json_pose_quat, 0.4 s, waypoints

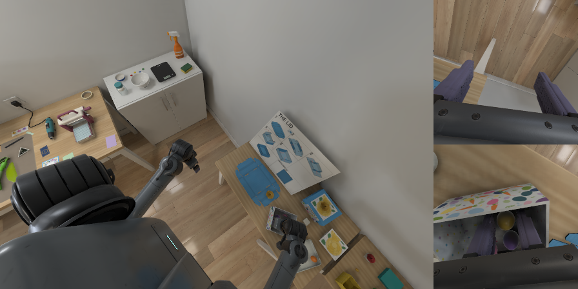R 378 -251 26, 0 0 -100, -40 92 0, 34. L 258 296 181, 0 0 -100, 0 100 0, 94. Base. Camera 202 42 936, 29 28 -92, 71 -71 0
{"right": {"position": [0.378, -0.251, 0.026], "rotation": [0.000, 0.202, -0.979, 0.001], "gripper": 0.034}, "left": {"position": [0.258, 0.296, 0.181], "rotation": [0.000, 0.000, 1.000, 0.000], "gripper": 0.094}, "base": [0.000, 0.000, 0.000]}

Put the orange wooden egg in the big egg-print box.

{"right": {"position": [0.377, -0.258, 0.092], "rotation": [-0.001, 0.215, -0.977, 0.001]}, "left": {"position": [0.259, 0.296, 0.181]}}
